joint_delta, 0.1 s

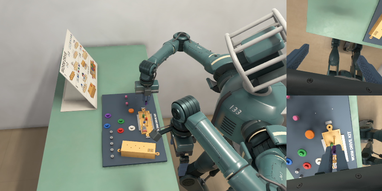R joints 87 67 -87 118 -91 91 -39, 393 -287 110, 0 -1 -100, -100 -1 0, 10. L joints 131 51 -97 111 -57 103 -117, 359 208 327, 0 0 -100, 0 -100 0, 110. Torso joints 345. Base. Camera 544 720 1047, -10 -74 -66, -99 11 2

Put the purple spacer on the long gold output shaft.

R487499494499488486500490 B500500500
